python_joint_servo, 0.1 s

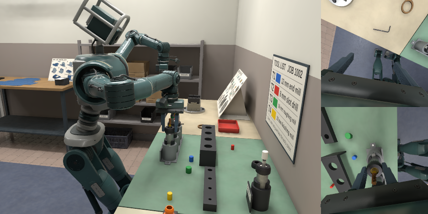R joints 100 67 -96 128 -85 90 159, 350 -256 138, 0 0 -100, -99 14 0, 41. L joints -27 127 42 126 122 -78 54, 341 239 231, 0 0 -100, 0 -100 0, 110. Torso joints 396. Base. Camera 286 -1251 512, 2 96 -27, 100 -3 0
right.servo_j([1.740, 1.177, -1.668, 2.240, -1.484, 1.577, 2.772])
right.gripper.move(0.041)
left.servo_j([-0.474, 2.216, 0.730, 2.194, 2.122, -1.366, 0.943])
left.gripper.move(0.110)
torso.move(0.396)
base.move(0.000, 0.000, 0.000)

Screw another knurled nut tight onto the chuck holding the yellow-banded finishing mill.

right.gripper.move(0.056)
